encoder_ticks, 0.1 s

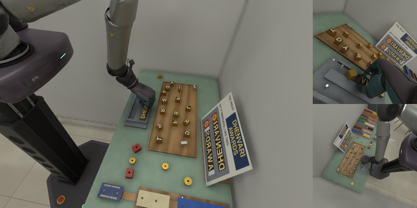R joints -16 77 24 115 36 -57 -21, 391 216 37, 0 0 -100, 100 4 0, 14, tips 15 25 125, 15 64 125, 7 44 65, -10 42 57, -22 42 52. Torso joints 867. Base. Camera 546 -294 610, -14 67 -73, 98 22 1
1863,2922,2316,3356,2460,1398,1811,14,15,25,125,15,64,125,7,44,65,-10,42,57,-22,42,52,867,0,0,2048

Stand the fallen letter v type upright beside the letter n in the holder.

1864,2899,2320,3369,2476,1405,1802,17,15,22,125,15,68,125,7,44,65,-10,42,57,-21,41,53,867,0,0,2048
